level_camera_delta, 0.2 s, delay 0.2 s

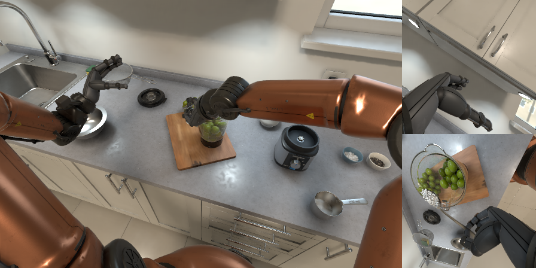R -43 402 464, -59 15 80, -6 97 -23, 0, tips 14 32 90, 16 41 91, 5 38 53, -8 36 47. L -224 309 496, 94 -13 31, 34 34 -88, 81, tips 13 10 103, 18 -89 104, 3 -89 105, -11 -90 102. Camera 659, 0 76 66, 100 0 0

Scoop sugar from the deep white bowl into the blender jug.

R505493505476500523501t501513492i503487489r500500500 L500500500
